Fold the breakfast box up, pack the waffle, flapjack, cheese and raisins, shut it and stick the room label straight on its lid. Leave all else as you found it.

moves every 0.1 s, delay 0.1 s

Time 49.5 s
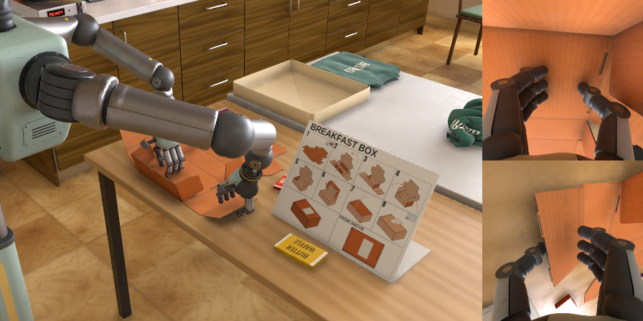C530 R491742605470589534441455567045t500468645i523530647m500530647r477530646e494640519 L438745662500600501434499575044t500532645i523470647m500470647r477470646e379635679

R481498521e501501516
R484495518t500500499e500501512
R487485515e501496508
R489475513t500501499
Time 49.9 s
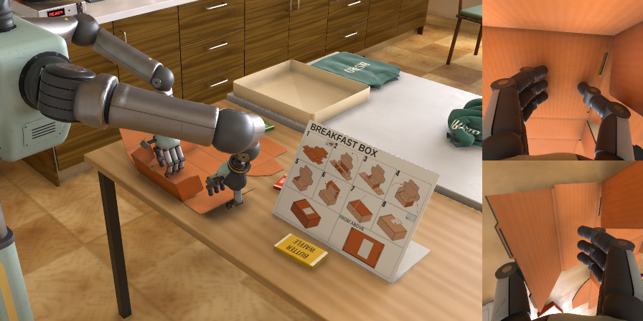C530 R485741612471590533441455567045t500467645i523530647m500530647r477530646e494640523 L438745662500600501434499575044t500532645i523470647m500470647r477470647e379635679

R490470513
R488472514t500504499
R486474518t500505500
R484477520
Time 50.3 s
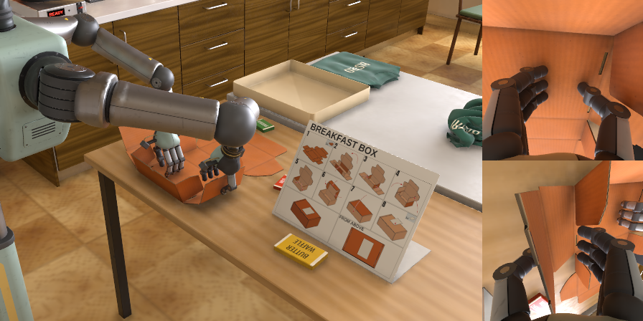C530 R480730617471590533441456567047t500466645i523530647m500530647r477530646e495636524 L438745662500600501434499575044t500532645i523470647m500470647r477470647e379635679

R482481522t500505500
R481484523
R481488523t500504500
R483491520e499496518
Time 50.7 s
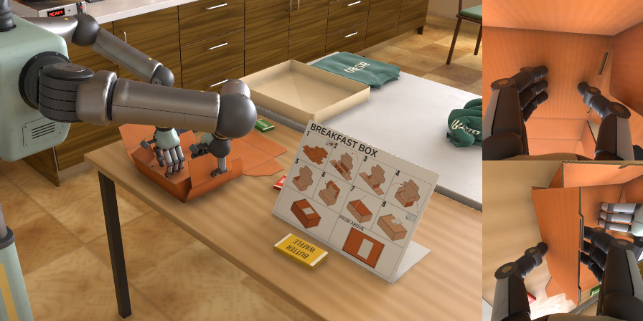C530 R472721626470590533441456567044t500469645i523530647m500530647r477530646e495634530 L438745662500600501434499575044t500532645i523470647m500470647r477470647e379635679

R491495512
R497497505t500502500
Rt500501500
R500500500501500500500
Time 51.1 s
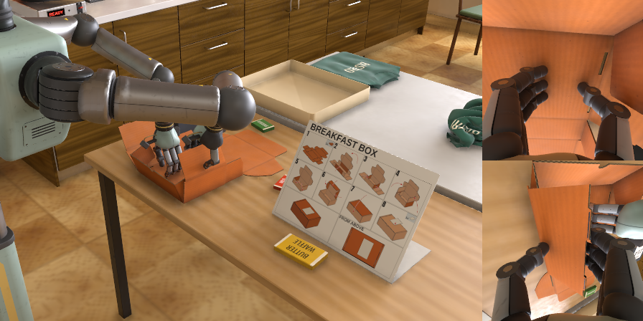C530 R468719631470590533441456567042t500470645i523530647m500530647r477530646e495633536 L438745662500600501434499575044t500532645i523470647m500470647r477470647e379635679

Rt500500499
hold
R501501499t500501500i500498500m500498500r500499500
R509504490t500500501i500495500m500495500r500495500
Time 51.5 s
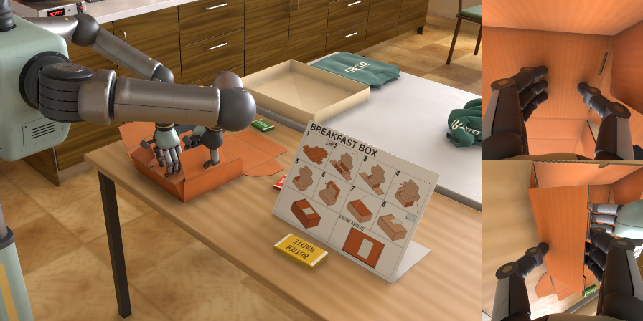C530 R468718631470589534441455567043t500470645i523530647m500530647r477530646e495633535 L438745662500600501434499575044t500532645i523470647m500470647r477470647e379635679

R518507479t500499500i500495500m500495500r500492500
R525508470t500499500i500495500m500495500r500496500
R528508466i500495500m500495500r500495500
R528508467i500495500m500495500r500496500
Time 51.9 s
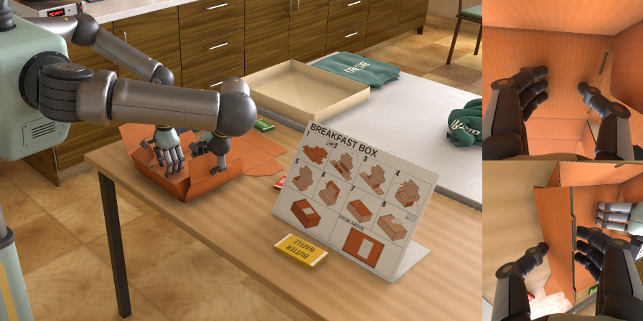C530 R475721623470589534441455567039t500469645i523525647m500525647r477524646e495633527 L438745662500600501434499575044t500532645i523470647m500470647r477470647e379635679

R525508471499500500500t500503500i500499500m500499500r500499500 Li500494501
R521508476t500512498i500496499m500496499r500496499
R516503482t500503500i500498500m500498500r500499500
R508486491498500498500t500503500e502488497 Lm500492501
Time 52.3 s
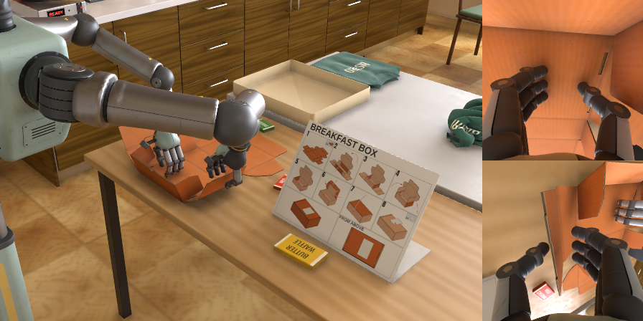C530 R487725610471589534441455567028t500474644i523521646m500520646r477520646e495633516 L438745662500600501434499575044t500532645i523470646m500470647r477470647e379635679

R502468501495500496500t500501500i500501500m500501500
R499460514493500494500t500508498i500496499m500496499r500496499
R498463526492500492500t500500501i500500501m500500501r500499500
R499474542491500492500t500502501i500500501m500501501 Li500494502
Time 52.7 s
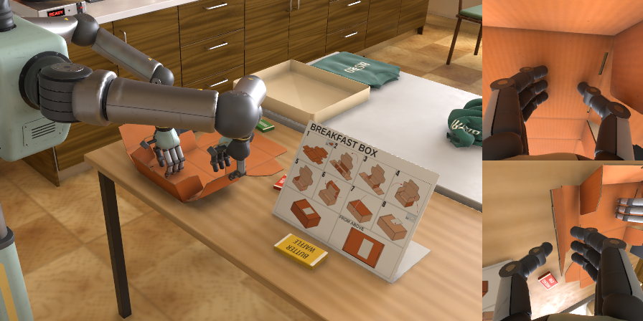C530 R488714610475593529439462569025t500477644i523520646m500519646r477520646e496626518 L438745662500600501434499575045t500532645i523470646m500470646r477470646e379635679

R500490552491500493500t500505499i500498499m500498499r500498500
R501503556491500494500t500501501i500501500m500501500r500501501e487487579 Lm500493502
R503512553491500494500i500501500m500501500e480486580
R509523543492500494500t500498501
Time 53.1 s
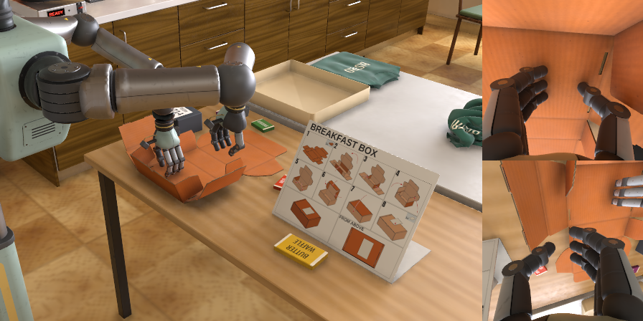C530 R489709633486598514435480573022t500480645i523519646m500519646r477519646e491619555 L438745662500600501434499575045t500532645i523470646m500469646r477470646e379635679

R513533534493500496500r500501500
R512534525495500497500 Lm500494502
R509527518496500498500
R505515509
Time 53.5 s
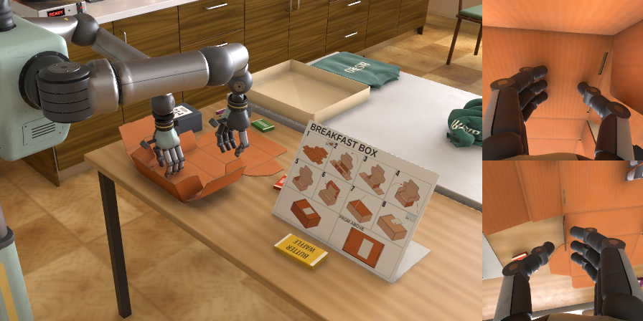C530 R493722647492600505434491575024t500478645i523520647m500520647r477520647e478625578 L438745663500600501434499575045t500532645i523470647m500469647r477470647e378635679

hold
hold
R501500499 Li500495502m500495502r500494501
hold
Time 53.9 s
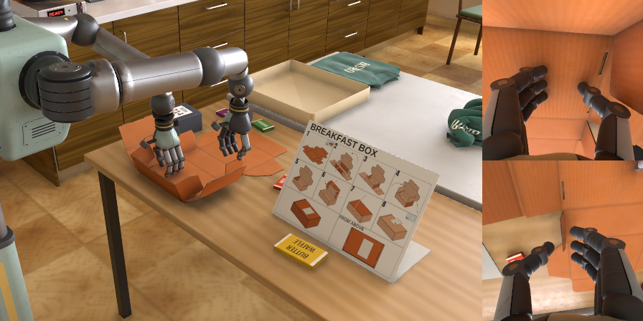C530 R494724648492600504434492575024t500478645i523520647m500520647r477520647e477626579 L438745663500600501434499575045t500532645i523470647m500469647r477470647e378635679

hold
R499509501t500503500i500498500m500498500r500498500
R499517502t500506500i500495500m500495500r500495500
R498521502499500501500r500495500 Lm500495502
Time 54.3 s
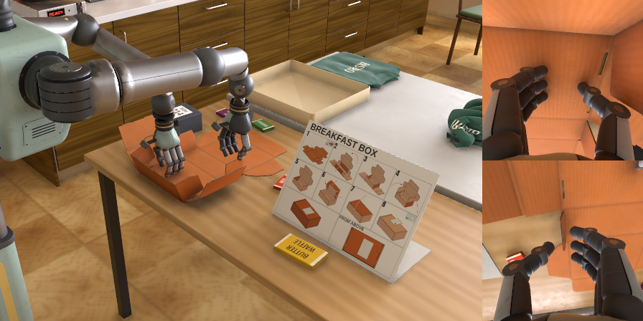C530 R494725649492600504434492575023t500479645i523519647m500519647r477520647e477627580 L438745662500600501434499575045t500532645i523470647m500469647r477470647e379635679

R498520502t500506500i500495500m500495500r500495500
R498519502t500506500i500495500m500495500r500495500
R499517502t500506500i500495500m500495500r500495500
R500510500t500506500i500495500m500495500r500494500 Lm500496502
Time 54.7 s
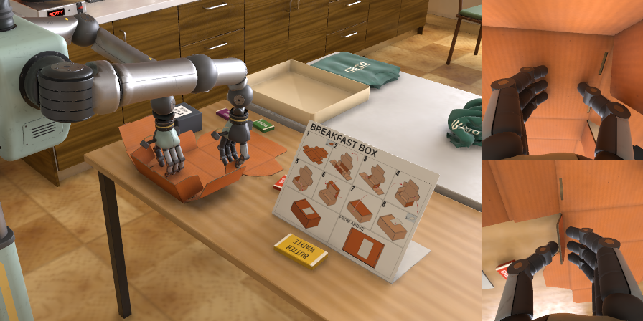C530 R493734650491600503434492575011t500485645i523513647m500514647r477514647e472633584 L438745662500600500434500575045t500532645i523470647m500469647r477470647e379635679

R500503500t500506500i500495500m500495500r500494500
Rt500506500i500495500m500495500r500494500 Lr500495502
R499500499t500501500i500495500m500495500r500499500
Rt500505497i500498499m500498499r500497498
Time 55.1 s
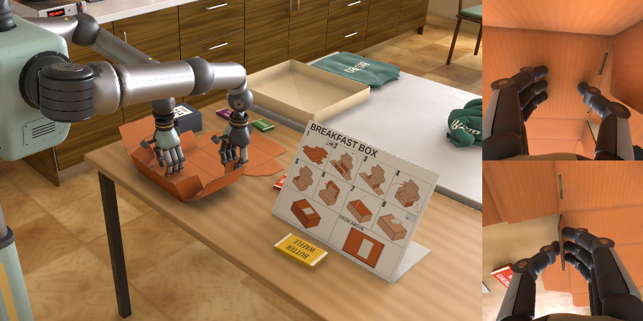C530 R493736650491600503434492575000t500490646i523508647m500508647r477508647e470635586 L438745662500600500434499575045t500532645i523470647m500470647r477470647e379635679

Rt500510495i500497498m500497498r500495497 Lm500496501
Rt500514493i500496497m500496497r500494497 Lr500494501
R499501498i500495497m500495497 Li500494501
R495500495502499497500i500494497m500494497r500493497
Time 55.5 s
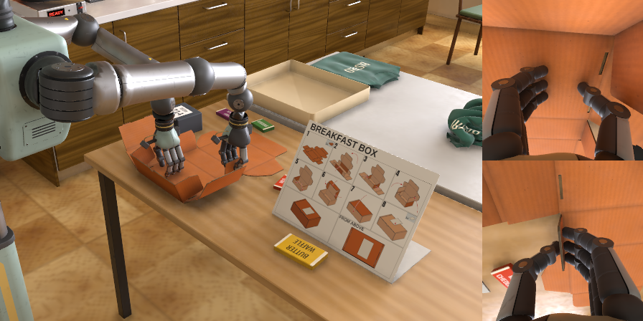C530 R493736650491600503434492575000t500491645i523508647m500508647r477508647e470635586 L438745662500600501434500575045t500532645i523470647m500470647r477470647e379635679

R492497493506499493500e531499464
R491495492509500490500i500494498m500494498e533503456
R490495492509500490500e524507461
R486495490509500490500e519509463 Lr500495502
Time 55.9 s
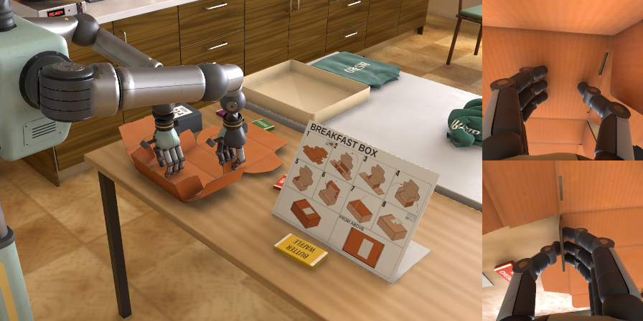C530 R491735649501599511433492574000t500492645i523508646m500508646r477508646e481635573 L438746662500600501434500575045t500532645i523470646m500469646r477470646e378635679

R482494487508500491500e515507468 Li500494502
R480496485506499494500
R480498485503499497500 Lm500497502
R481502485501500498500i500492496r500495498 Lr500496502
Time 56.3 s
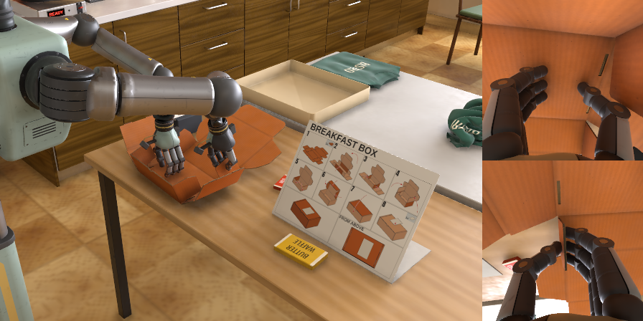C530 R485733643514596523432492573000t500492645i523509647m500508647r477507646e488637557 L438745662500600501434500575045t500532645i523470646m500469646r477469646e378635679

R481506485501500499500
R481510486
R482513486500499500500 Lr500497502
R485515488t500511495i500490495r500496499
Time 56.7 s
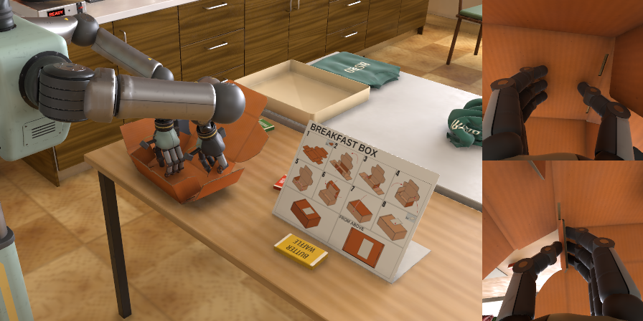C530 R478734638517595526433492573000t500492644i523510647m500508647r477506646e489640553 L438745662500600501434500575045t500532645i523470647m500469647r477469647e379635679

R488515491 Lm500498502
R492512494
Rt500510496i500488495m500493497
Lr500497501
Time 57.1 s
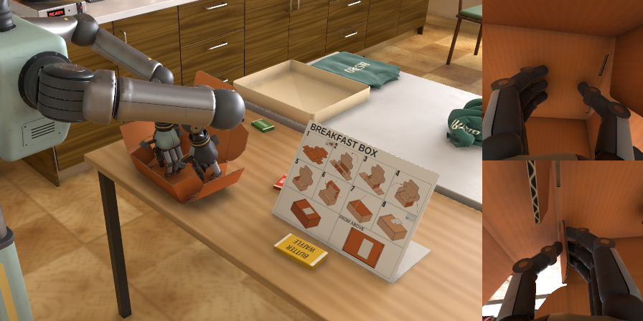C530 R475738635517595526432492573000t500493644i523511648m500508647r477506646e489642552 L438745662500600501434500575045t500532645i523470647m500470647r477469647e379635679

hold
L498508502
R498507500 L498494502m500498501
R498510500 L499476502r500498501
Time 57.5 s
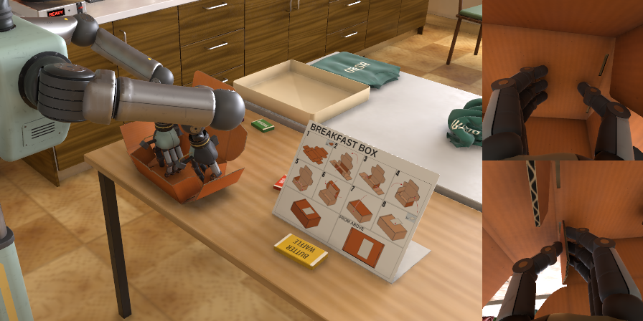C530 R475738635517595526432492573000t500493644i523511648m500508646r477506646e489642552 L438745662500600501434500575045t500532645i523470647m500469647r477469647e379635679

R499511499500500500500i500487494r500497499 L500456500i500501500m500501500r500501500
R499511498 L498445501i500504499m500502499r500503499e494467508
L494444506498500499500i500505499e486466513
L488451514496500497500i500503499e472470517
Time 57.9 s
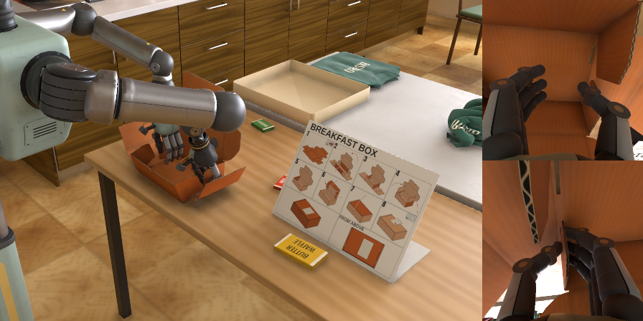C530 R474741635517595526432492573000t500493644i523510647m500508646r477507646e489643552 L438729663499600502433498575046t500532645i523467648m500469648r477468647e377625682

L480462528492501494500
L471473540489501492500
L467482545487501490500
L466485546487502489500
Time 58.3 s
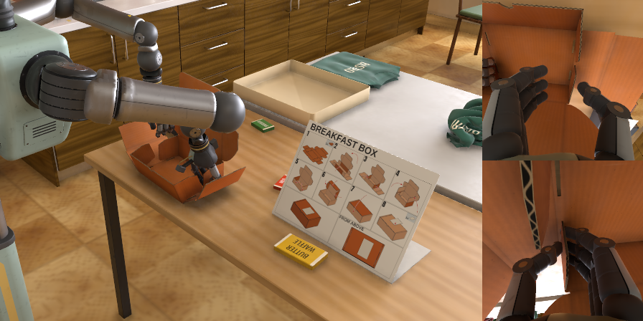C530 R474741635517595526432492573000t500493644i523510647m500508646r477507646e489643552 L428711676509599490435514575044t500532645i523470647m500470647r477470647e349616695

L467491544488502490500
L466498545488501491500
L467506544489500491500e462507502
Rt500509497i500487494 L468511543490499491500e472508501
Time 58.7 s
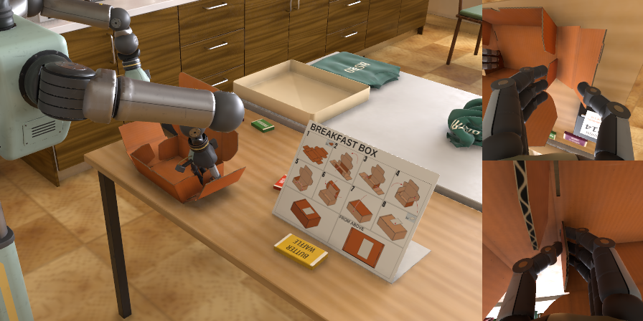C530 R474741635517595526432492573000t500493644i523510647m500508646r477507646e489643552 L416708692522594474440534572044t500532645i523470647m500470647r477470647e331618697

L474512535492500493500e486507501
L481510525494500495500e495507501
L490505513
hold
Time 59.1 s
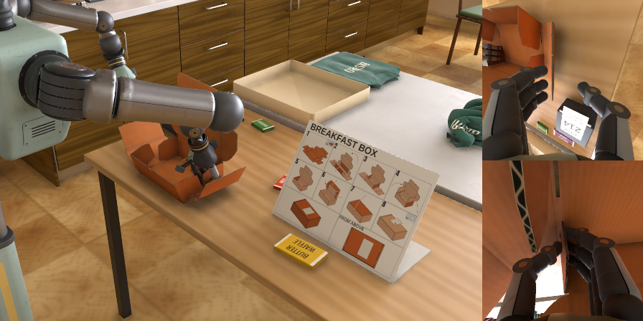C530 R474741635517595526432492573000t500492644i523510647m500508646r477506646e489644552 L404713708532587462444550567044t500532645i523470647m500470647r477470647e322621697

L500500498
hold
hold
hold
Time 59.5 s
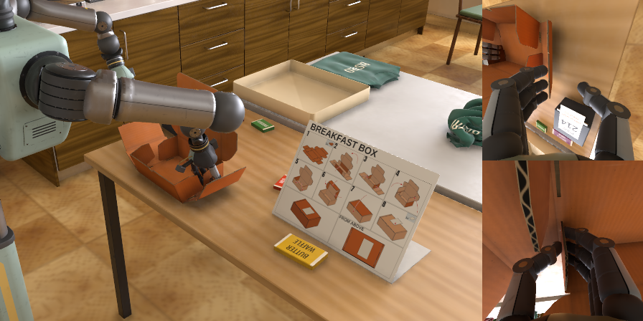C530 R474741635517595526432492573000t500492645i523509647m500508646r477507646e489643552 L404713709533586462445550566044t500532645i523470647m500470647r477470647e321621697

R500501498t500515492i500485492m500490496r500493497 L493513503499499500500t500503500i500497500m500497500r500497500
R500499498t500520490i500482491m500488495r500491496 L488527505499498500500t500507500i500493500m500493500r500493500
Rt500520489r500490496 L493535499501498501500t500510500i500490500m500490500r500490500
L502536492503498502500t500511500i500489500m500489500r500489500
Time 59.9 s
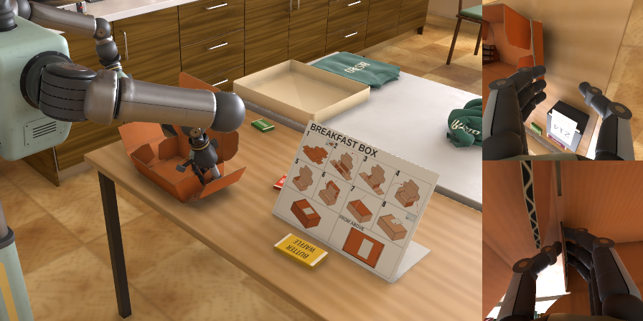C530 R474741635517595526432492573000t500493644i523508646m500507646r477507646e489643552 L401721711533586462443551565052t500536645i523466647m500466647r477466647e321624697

L507531488503499502500t500512500i500489500m500488500r500489500
L509523486t500511500i500490500m500489500r500490500
L511510482499500499500t500508500
L512497477496500496500
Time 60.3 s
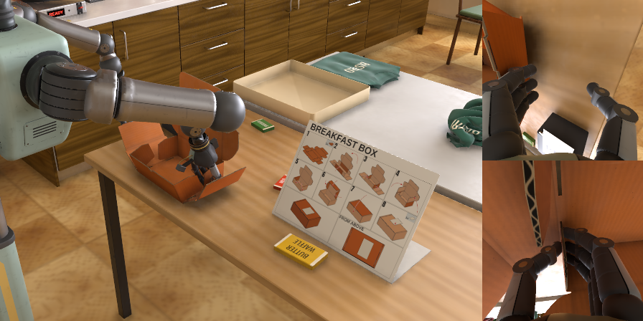C530 R474741635517595526432492573000t500493644i523508646m500507646r477507647e489643552 L405733705532587463442549565080t500549645i523452647m500451647r477452647e325631696

L512489473494499495500
L512484469494498495500
L509484466491494499500e493499500
L506487465487488503500
